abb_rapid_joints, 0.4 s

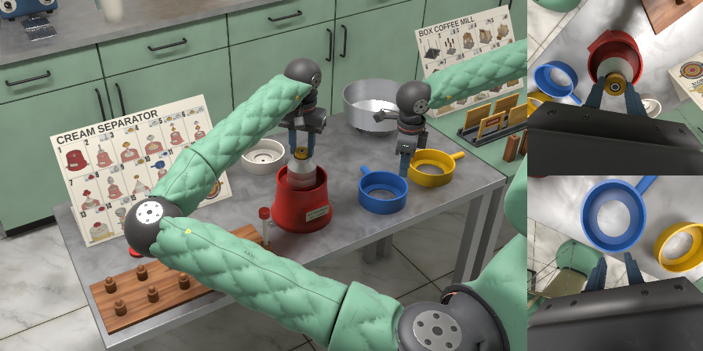R joints 128 44 -120 126 -69 74 31, 599 -150 132, 0 0 -100, 66 -75 0, 32. L joints 99 38 -79 107 -79 103 -158, 713 97 210, 0 0 -100, 76 65 0, 35. Torso joints 462. Base. Camera -319 736 1046, 71 -36 -60, -48 -88 -3
T_ROB_R: MoveAbsJ [128.3,44.4,-120.1,126.1,-69.3,73.7,30.5], vmax, fine, tool0;
T_ROB_R: g_MoveTo 31.7;
T_ROB_L: MoveAbsJ [98.6,37.9,-79.4,107.5,-79.0,102.8,-158.4], vmax, fine, tool0;
T_ROB_L: g_MoveTo 35.0;
Set_torso [461.9];
Set_base [0.0,0.0,0.0];

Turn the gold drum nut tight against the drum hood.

T_ROB_L: MoveAbsJ [98.6,37.8,-79.4,107.4,-78.9,102.9,-158.4], vmax, fine, tool0;
T_ROB_L: g_MoveTo 46.0;
